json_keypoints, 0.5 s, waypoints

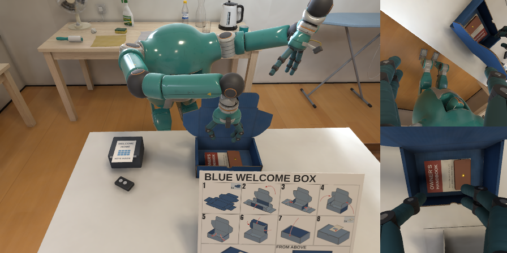R 573 -9 169, -15 8 -99, 37 93 2, 54, tips 0 -36 145, 12 34 146, -12 35 146. L 470 272 331, -3 -31 -95, 35 -89 28, 126, tips 0 75 146, 12 -74 146, -12 -74 146. Base. Camera 1108 -345 734, -71 28 -64, 35 94 1
{"right": {"points": [591.0, -18.4, 287.4, 559.9, -43.6, 168.4, 587.0, 25.2, 169.7], "thumb": [0.0, -36.2, 145.0], "index": [11.5, 34.3, 146.1], "middle": [-11.5, 35.4, 146.3]}, "left": {"points": [474.0, 308.7, 444.7, 496.0, 206.5, 350.9, 444.5, 337.1, 310.3], "thumb": [0.0, 75.1, 145.5], "index": [11.5, -73.5, 146.4], "middle": [-11.5, -74.0, 146.5]}, "base": [0.0, 0.0, 0.000]}

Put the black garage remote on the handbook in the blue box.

{"right": {"points": [584.6, -121.5, 304.6, 541.9, -148.7, 189.7, 599.8, -103.6, 181.3], "thumb": [0.0, -36.5, 145.0], "index": [11.5, 34.6, 146.2], "middle": [-11.5, 35.5, 146.4]}, "left": {"points": [473.8, 309.0, 444.8, 495.8, 206.8, 350.9, 444.4, 337.4, 310.5], "thumb": [0.0, 74.2, 145.7], "index": [11.5, -73.9, 146.3]}, "base": [0.0, 0.2, 0.000]}
